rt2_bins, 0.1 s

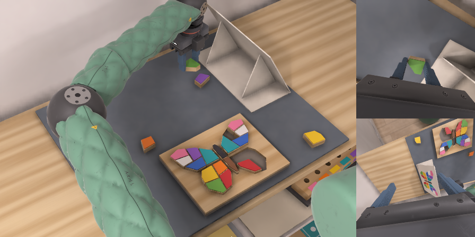R 666 -391 430, 0 0 -100, 0 100 0, 110. L 904 -152 83, 0 0 -100, 28 -96 0, 42. Camera -71 392 1092, 59 -31 -75, -46 -89 0

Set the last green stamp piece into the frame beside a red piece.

0 128 128 128 128 128 128 0 116 129 128 128 128 90 166
